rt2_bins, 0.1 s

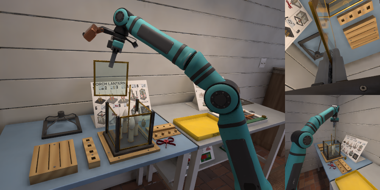R 798 278 425, 13 23 -96, -87 49 0, 3. Base. Camera 78 728 555, 69 -65 -31, -67 -74 7

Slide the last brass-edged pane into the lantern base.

0 127 114 124 128 127 139 255 128 128 128
